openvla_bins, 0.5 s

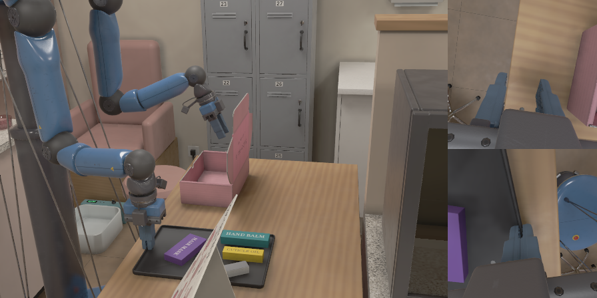R -196 244 1307, 4 92 38, -98 -5 22, 4. L -4 -59 1808, 43 87 25, -24 37 -89, 40. Base. Camera 730, -3 -93 -38

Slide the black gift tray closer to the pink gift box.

126 128 129 128 128 128 10 128 128 128 128 128 128 108 128 128 128
